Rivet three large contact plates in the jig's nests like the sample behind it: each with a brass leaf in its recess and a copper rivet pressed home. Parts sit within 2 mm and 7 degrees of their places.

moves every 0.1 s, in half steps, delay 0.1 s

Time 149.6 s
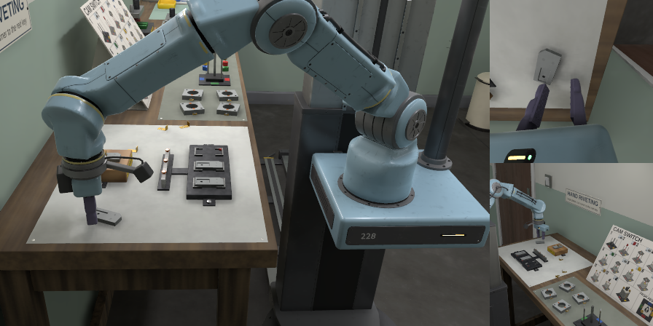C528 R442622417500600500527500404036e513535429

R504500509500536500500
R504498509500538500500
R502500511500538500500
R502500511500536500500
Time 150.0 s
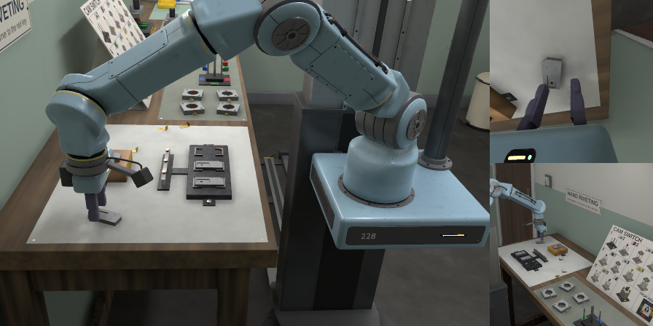C528 R442622419500600500503500400036e514535427

R502500508500534500500
R503500507500530500500
R501502506500520500500
R501504503500512500500
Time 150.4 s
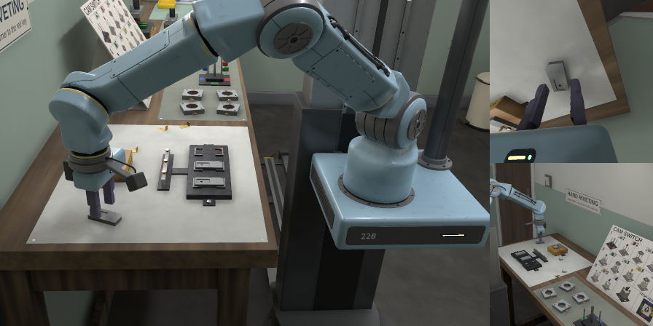C528 R443622421500600500473500404036e516535426

R501506503502506501500
hold
R500502500500500500500
hold
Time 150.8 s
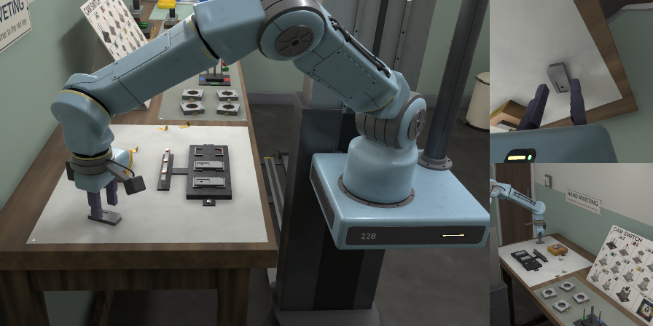C528 R443623421500600500468500405036e516536425

hold
hold
hold
R508486498
R518470495
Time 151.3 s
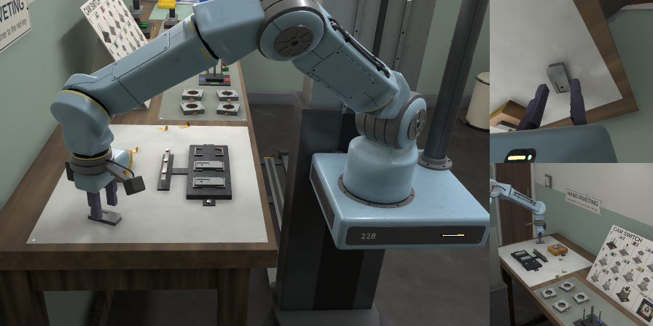C528 R443623421500600500468500405036e516536425

R527452491
R531442489
R528454489
R521474492
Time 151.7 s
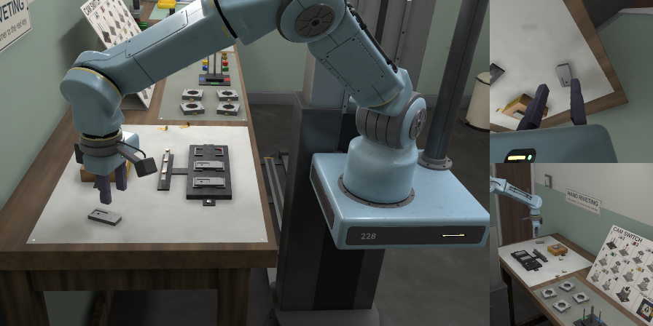C528 R449612420500600500468500405036e522529426

R512492496
hold
R500502500
hold
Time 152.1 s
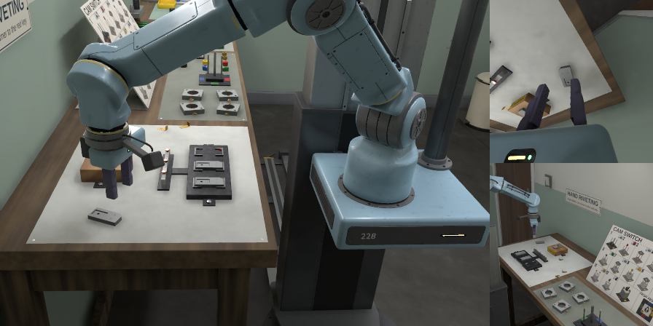C528 R451611419500600500468500405036e525526426

hold
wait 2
R494512501
R488522504
R484528507
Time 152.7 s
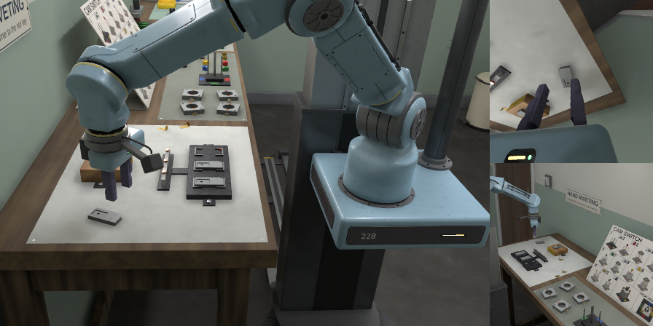C528 R450612419500600500468500405036e525527426

R482526510
R479526511
R479526511
R481526507
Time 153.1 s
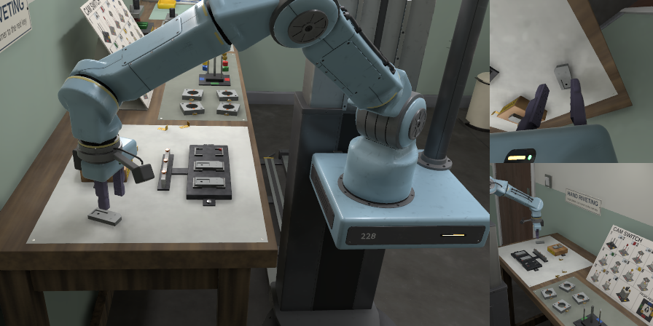C528 R446618421500600500468500405036e520531426

R485526505
R491528504e486520491
R492526505
R496520502
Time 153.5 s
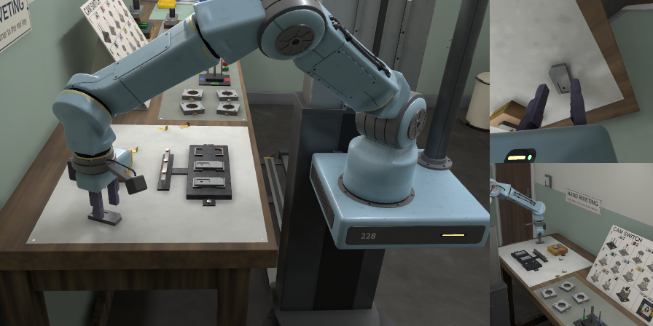C528 R443624422500600500468500405036e516535425

R499514502
R500508500
R502506501
hold
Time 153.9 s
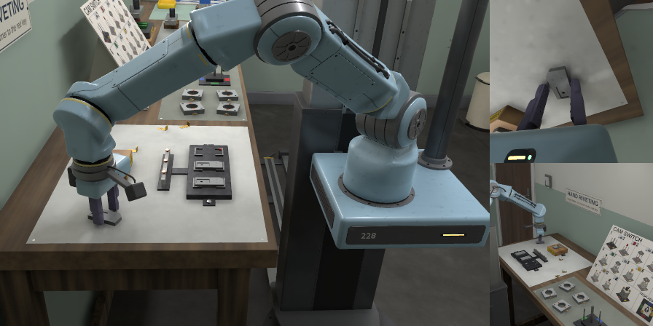C528 R443627422500600500468500405036e515537424

R500502500
R500500500500500500464
hold
R500500500
hold
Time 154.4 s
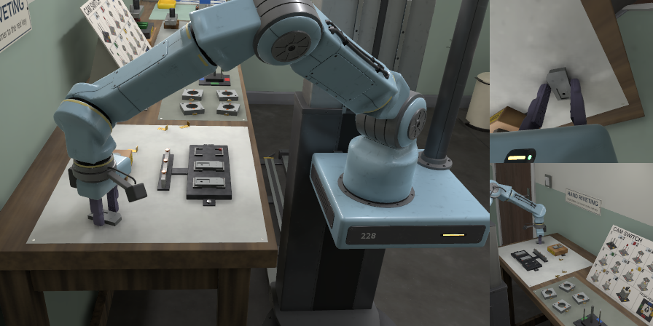C528 R443627422500600500468500405029e515537424

hold
hold
R500498500
R500488500
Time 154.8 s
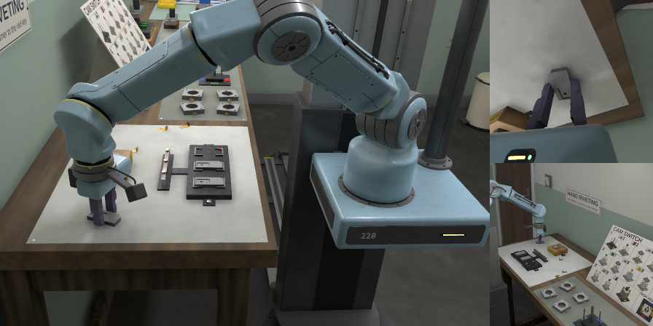C528 R443627422500600500468500405027e515537424

R504474505
R514460523500496500500
R529454544500492500500
R546464567500488500500
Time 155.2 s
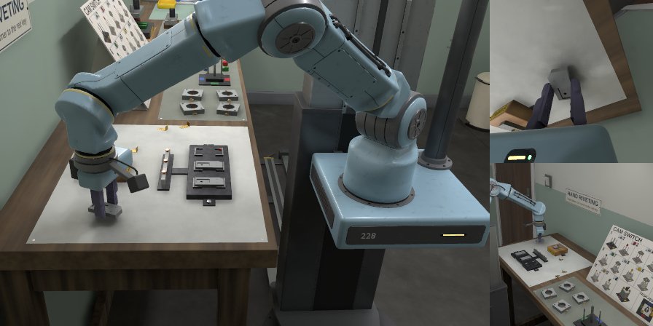C528 R444623423500600500468500405027e517533426

R556482583500484500500
R559494590501484498500
R560498588501484498500
R560500588501484498500
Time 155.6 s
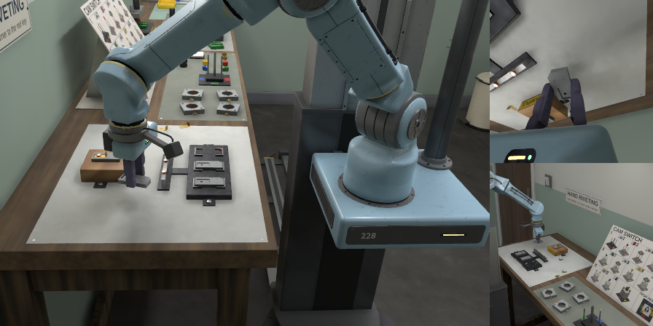C528 R456617441500600500479500402027e523521435

R561500591500484500500
R560500588500484500500
R560500588501482498500
R560500588501482498500
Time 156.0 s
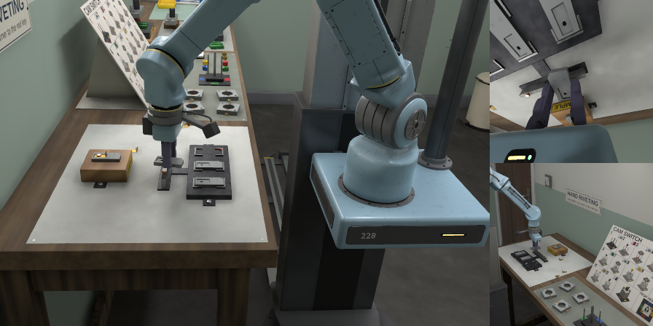C528 R467617458499600500490500400027e528511448

R559500587500484500500
R554502576500486500500
R544506565501488498500
R528516541501492498500
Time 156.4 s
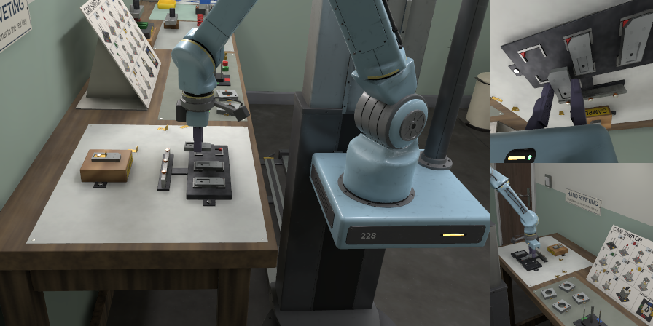C528 R480617477499600500503500400027e532505460

R517522525
R507520511
R501510503500500500500
hold
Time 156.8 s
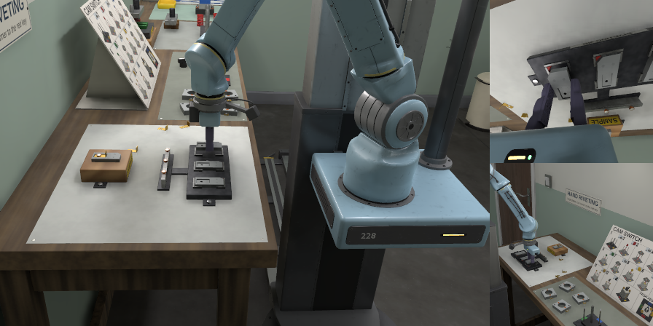C528 R486621486500600500508500400027e530505464

hold
R500502500
hold
hold
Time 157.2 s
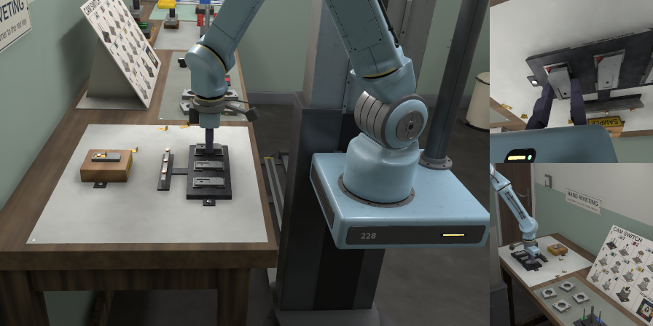C528 R485622486500600500508500400027e529505464

hold
R500502500500498500500
R502506501
R502510501500498500500
R500510500
R499508502
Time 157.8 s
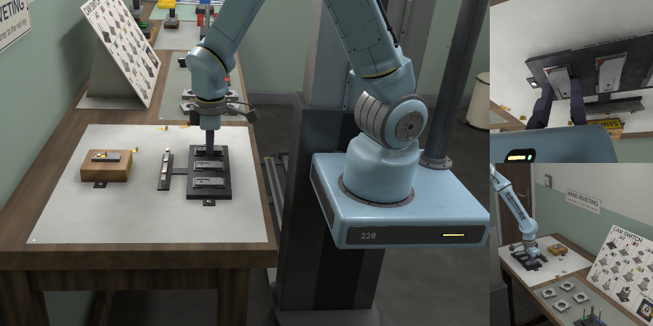C528 R486623486500600500509500400027e528506464

R500508500
hold
hold
R500500500500500500500
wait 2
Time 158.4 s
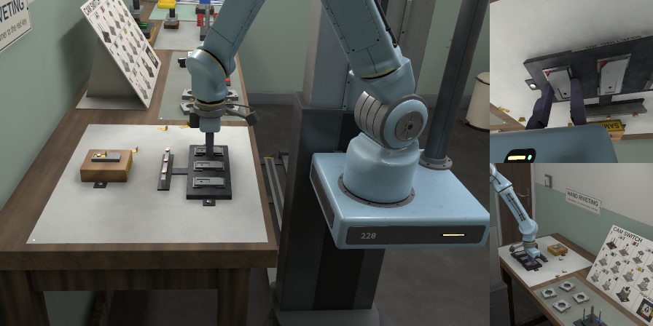C528 R486624486500600500509500400027e528506464

hold
R500500500500500500510
R500500500500500500509
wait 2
R500498500
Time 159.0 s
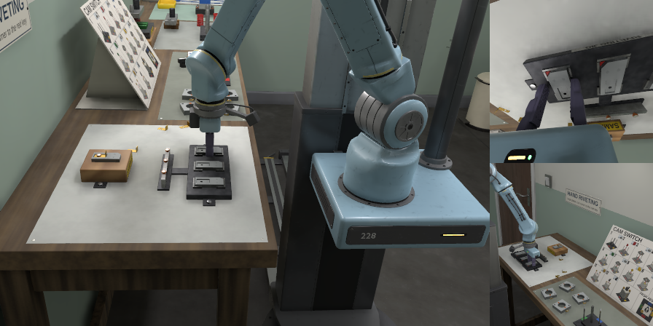C528 R486624486500600500509500400036e528506464

R499496497
R499488497
R498480499
R496474507500494500476
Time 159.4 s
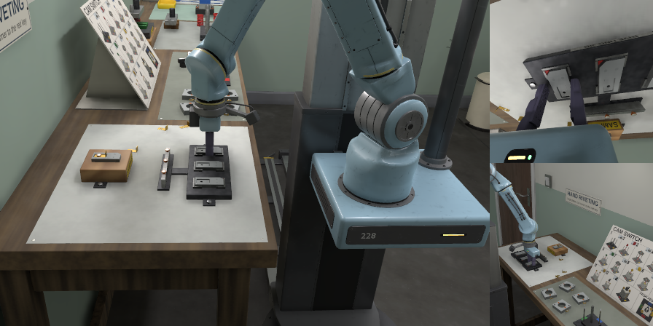C528 R485623485500600500510500400036e529506464

R487478518498484499500
R477484528498476499500
R471492538500468500500
R469498542500462500500
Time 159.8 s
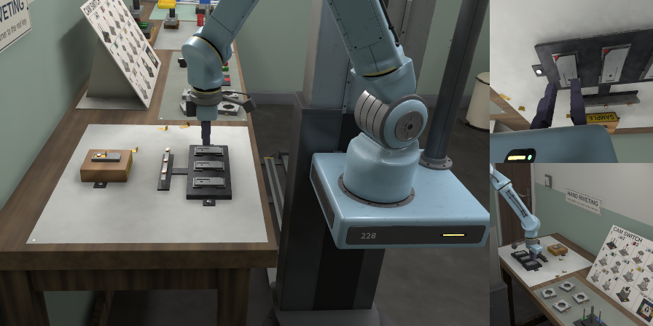C528 R483618489500600499520500402016e530505467

R465500544500462500500
R465500544500462500500
R467500545500462500500
R467500545500462500500
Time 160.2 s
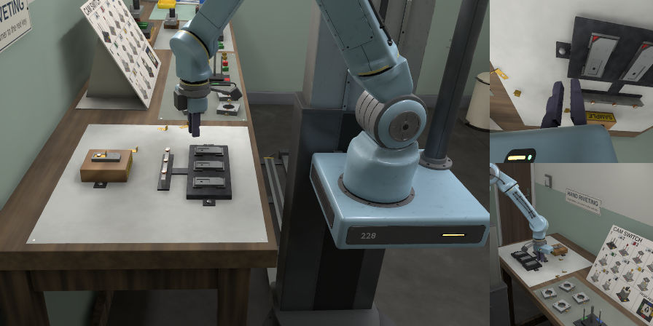C528 R475618498500600500547500412012e525507474

R466502542500462500500
R465500544500462500500
R465500544500462500500
R465500544500462500500
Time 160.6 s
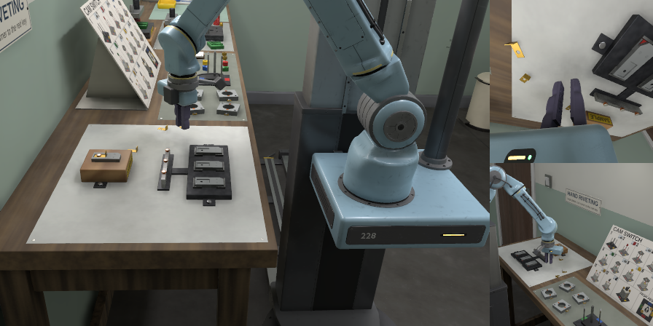C528 R468618508500600500570500429012e520510481

R465500544500462500500
R469502542500464500500
R471504538499466502500
R475508532499472502500
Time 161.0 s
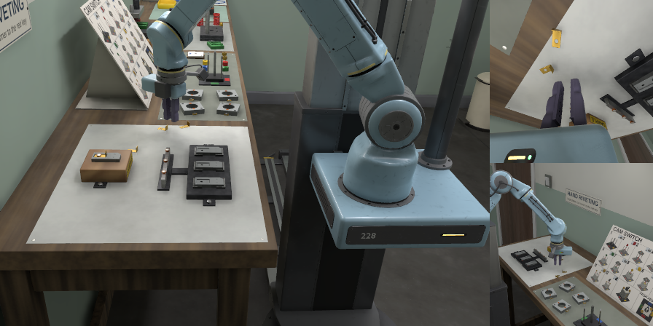C528 R461618516501600500586500448012e515514489

R483514523500482500500
R490520512500490500500
R494516506
R499508502500498500500
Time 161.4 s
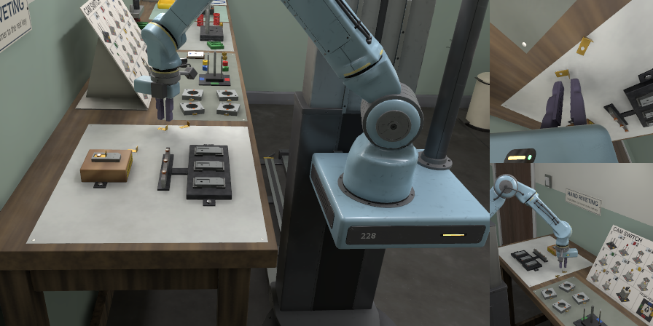C528 R456621523500600500594500465012e512518494

hold
hold
hold
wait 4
R501508498
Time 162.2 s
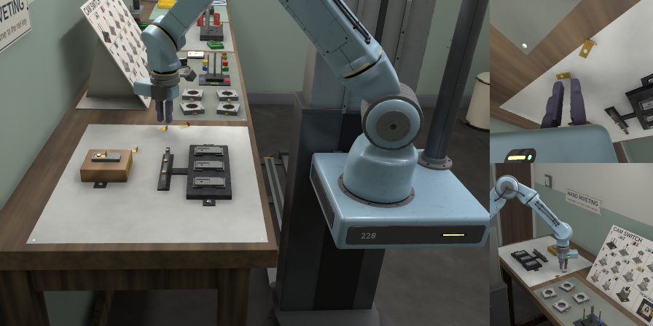C528 R456622523500600500594500466012e511518494

R501516498
R500518500
R499514502
R497510501
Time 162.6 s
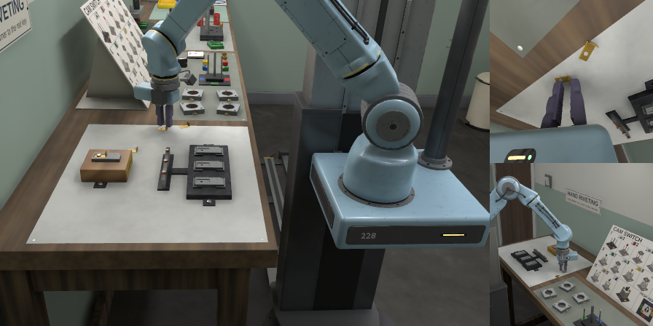C528 R456624523500600500594500466012e510519495

R498508499
R498506499
R500502500
hold
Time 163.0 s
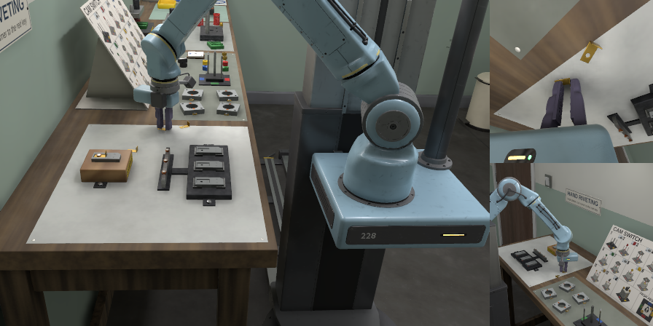C528 R456626522500600500594500466012e509520495

R500500500500500500488
R500500500
hold
hold
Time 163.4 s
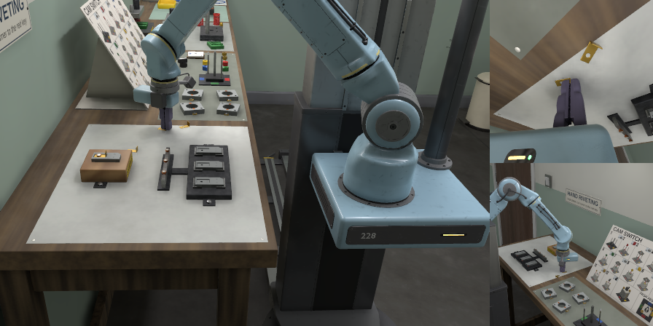C528 R456626523500600500594500466000e509520495

hold
hold
R500498500
R501486498
R506472494500496500500
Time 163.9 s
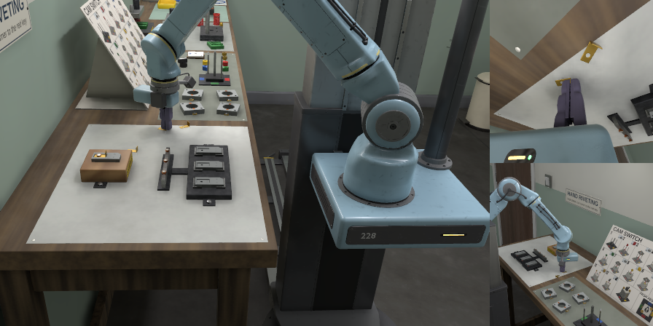C528 R456626523500600500594500466000e509520495

R524460473500488500500
R544456450500482500500
R558468430500476500500
R566484421500472500500
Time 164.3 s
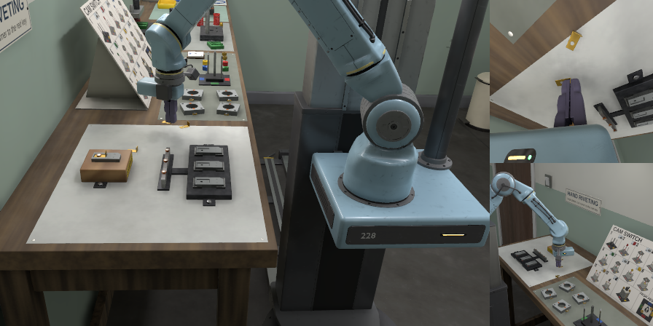C528 R460619518500600500596500472000e516513491

R571496417500470500500
R571498417500470500500
R564500425498472499500
R554504437498478499500
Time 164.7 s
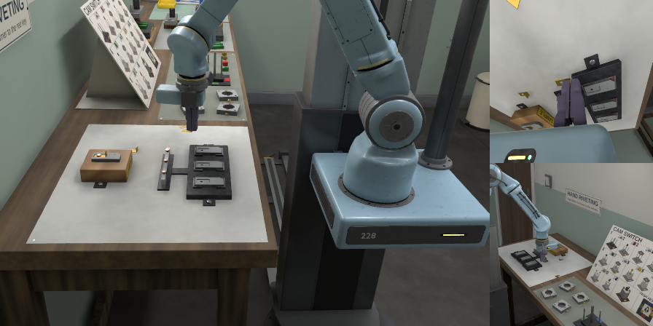C528 R476616499499600500600501495000e529505484

R537512457500486500500
R520518475500492500500
R506518490
R501512498500498500500
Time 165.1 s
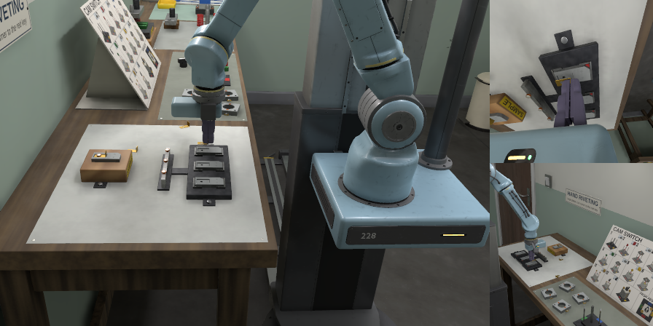C528 R485618489500600500600500508000e533502481

hold
hold
hold
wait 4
R500502504
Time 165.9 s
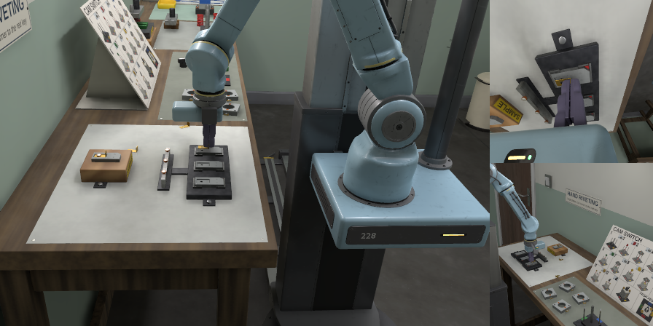C528 R485620489500600500600500509000e532503481

R498504506
R499506502
R500508496
R500508496
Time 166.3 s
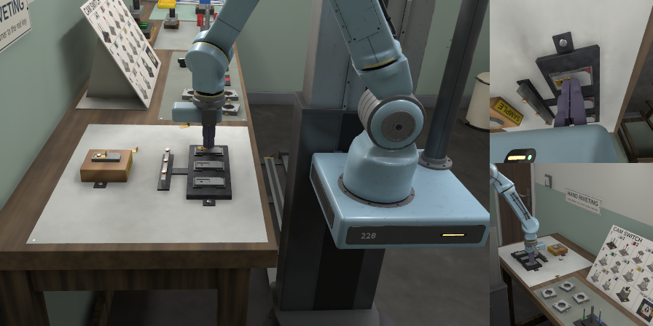C528 R485621489500600500600500509000e531503481

hold
hold
R502502501
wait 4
R502502501499500497510
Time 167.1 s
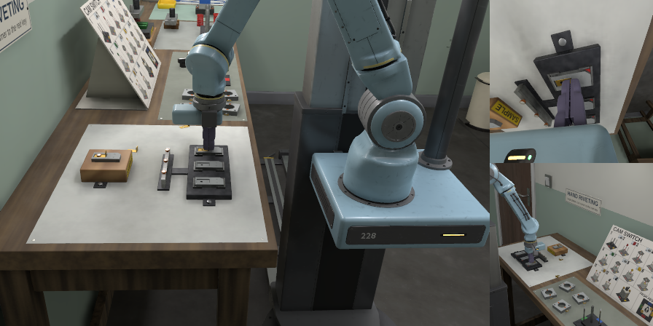C528 R485622489499600500600501509000e530504481

R502502501499500497507
R500502500500500500500
hold
R500498500
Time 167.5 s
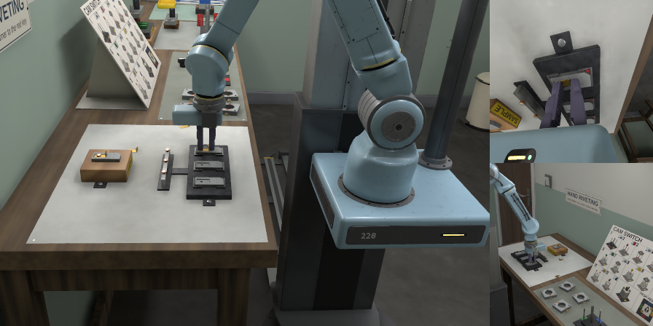C528 R485622489500600500600500509013e530504481

R502492501
R503484502
R503478502
R495480516500494500500
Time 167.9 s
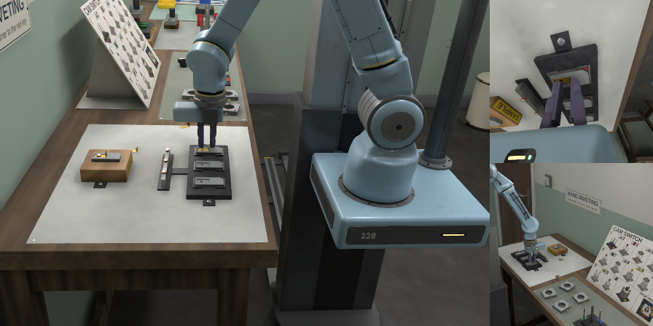C528 R485620489500600500600500509013e532503481

R483484539500486500500
R473492566500478500500
R466498587500470500500
R462500597500466500500
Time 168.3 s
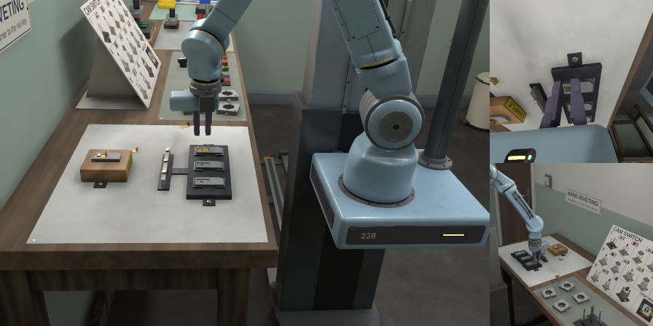C528 R481617500500600500598500521013e532503486

R459500602500466500500
R461502599500466500500
R464506591500468500500
R471512572500474500500
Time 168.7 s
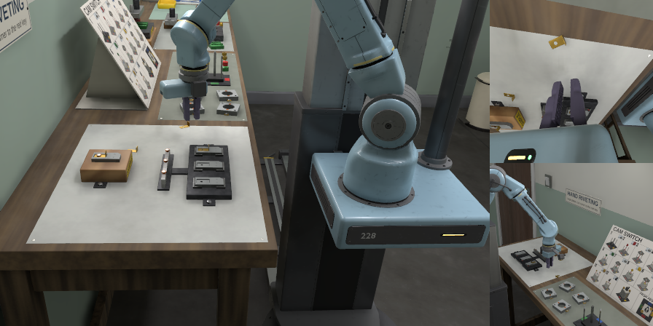C528 R473617521500600500589500545013e526508498

R481520549500484500500
R490522527500490500500
R496516510e494510517
R499508502e500504512
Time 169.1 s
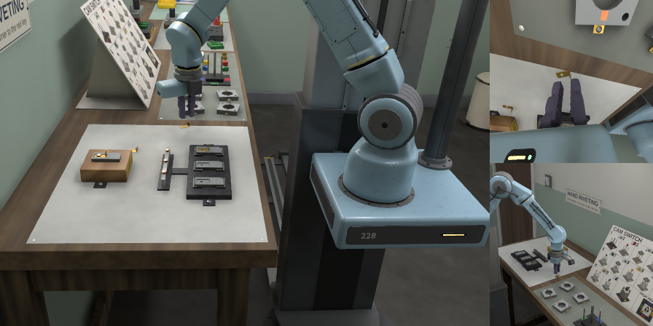C528 R469621531500600500583500556013e522513507

hold
hold
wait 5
R501508498500496500500
R499516497500494500500e496508514
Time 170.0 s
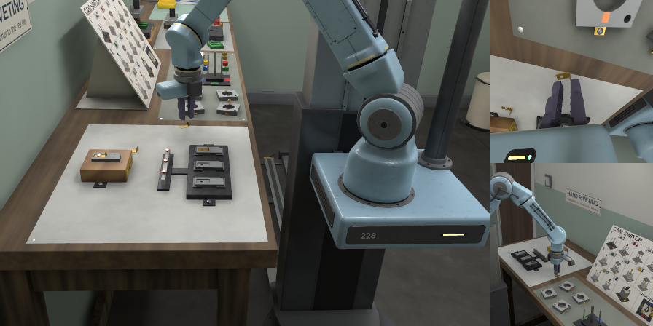C528 R469622531500600500583500555013e522513508

R499518497e497508517
R500514500500498500500e498508515
R498512499
R498510499
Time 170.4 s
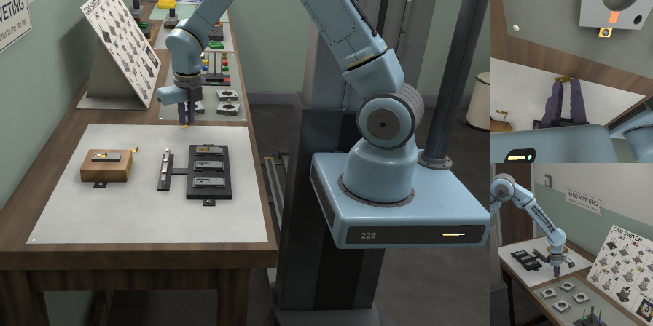C528 R469625530500600500581500558013e521515511

hold
hold
R499500502500500500487
hold
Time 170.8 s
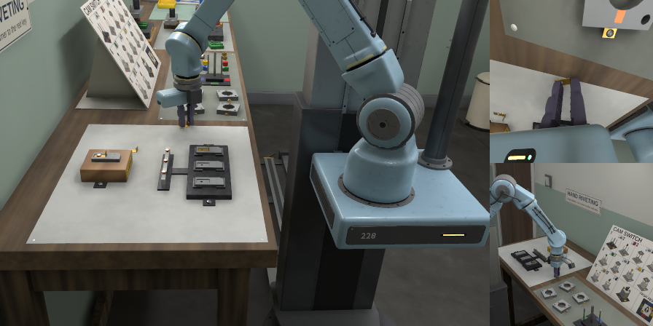C528 R469626530500600500581500558013e521516511

R500500500
hold
hold
hold
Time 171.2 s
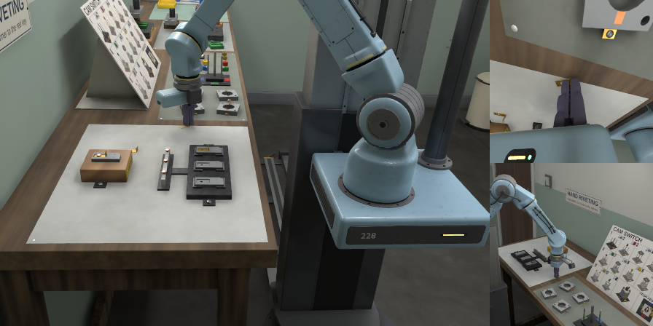C528 R469626530500600500581500558000e520516511

R500498500
R501488498
R502476494500502500500
R508460472500508500500
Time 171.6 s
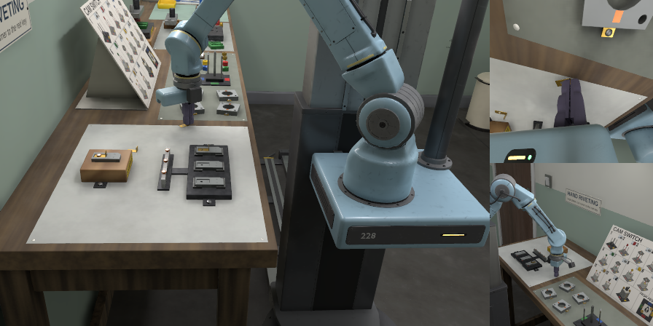C528 R469624530500600500582500558000e521515511

R517454447500514500500
R523464422500520500500
R527480408500524500500
R529490402500526500500
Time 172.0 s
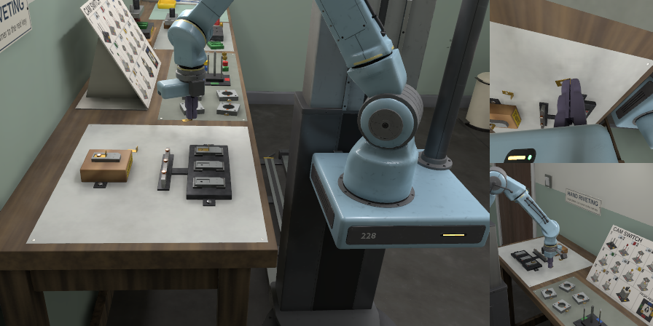C528 R472616517500600500588500548000e527508503

R530496400500526500500
R529500402500526500500
R529500402500526500500
R530500400500526500500
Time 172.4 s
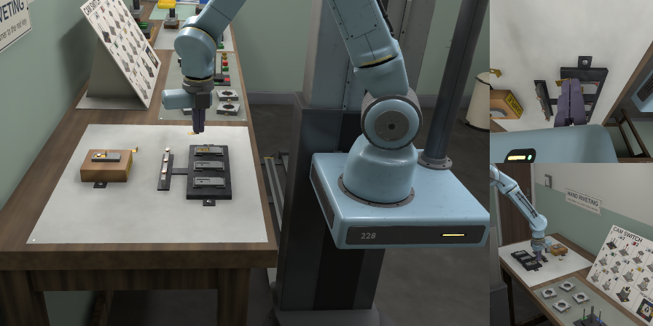C528 R479616496500600500595500530000e531504490

R529500405500526500500
R524502421500522500500
R520508435500518500500
R512516458500512500500
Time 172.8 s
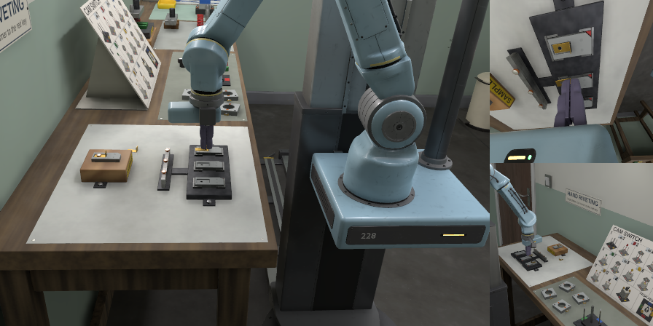C528 R484616479500600500599500514000e535501480

R507520478
R503516492
R499510497
hold
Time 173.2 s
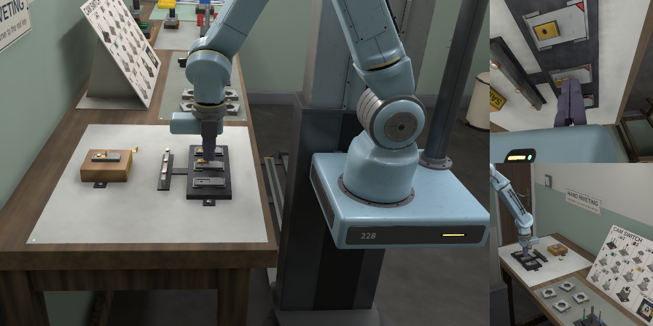C528 R486620472500600500600500509000e533502476

R500500500
hold
R500500500
hold
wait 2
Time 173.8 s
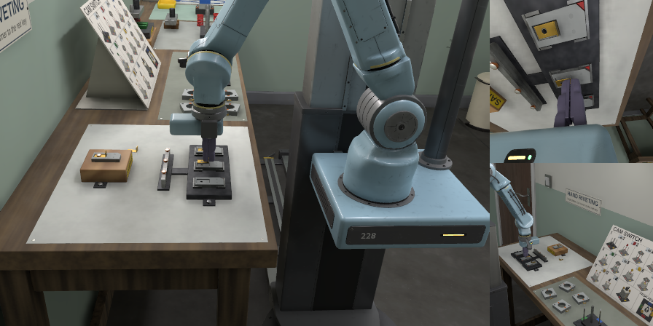C528 R486620472500600500600500509000e533502476

R501502503
R500504504
R500508500
R500508496
R500506496
